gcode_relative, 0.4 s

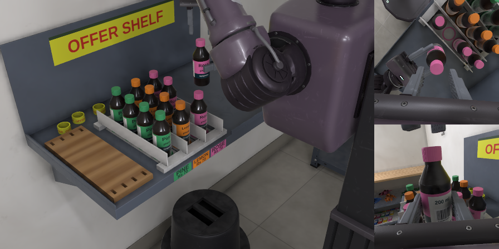R 473 -64 183, 26 97 -2, 97 -26 -3, 48. L 475 -59 296, -1 0 -100, 77 64 0, 42. Base. Camera -314 784 743, 59 -58 -56, -71 -70 -2

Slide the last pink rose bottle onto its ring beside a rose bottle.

T1 G91 G1 X-0.6 Y0.9 Z1.0 A0.5 B-1.3 C0.1 S41.6
